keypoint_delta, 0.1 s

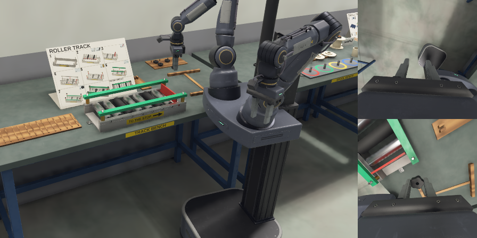R 29 811 1985, 0 100 1, -16 -1 99, 32. L 311 649 1190, 0 100 0, -68 0 73, 43. Base. Camera 981, 3 49 87, 100 -6 0

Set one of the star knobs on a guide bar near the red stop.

R504493446500500507499501491 L500500500 B500500500
